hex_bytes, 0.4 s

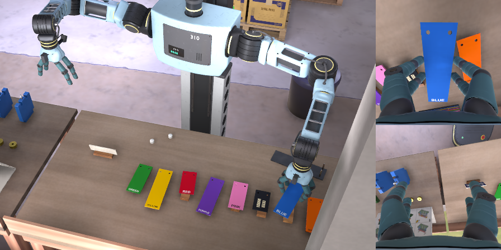R -485 1087 1326, 0 100 0, 92 0 -39, 112, tips 19 -66 131, 19 66 131, -19 66 131, -19 -66 131. L 375 1281 934, 0 100 0, 84 0 -54, 51, tips 19 34 131, 19 -34 131, -19 -34 131, -19 34 131. Base. Camera 1352, 0 72 70, 100 0 0

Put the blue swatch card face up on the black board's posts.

8008008008008008000008008008008008008008008008008008008009B07707FE7F97F9BAE937800800800800800800800800800800800800800800800
